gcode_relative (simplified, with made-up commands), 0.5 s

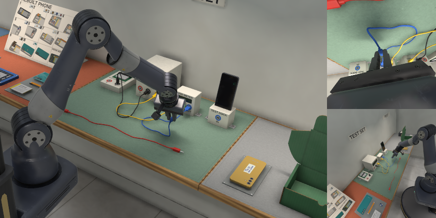R 498 -303 74, 50 5 -87, -11 99 0, 12. Base. Camera -783 -755 910, 80 31 -51, 39 -92 7

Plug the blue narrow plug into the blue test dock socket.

G91 G1 X77.1 Y-70.5 Z16.4 A0.1 B0.1 C-12.4 S0.0
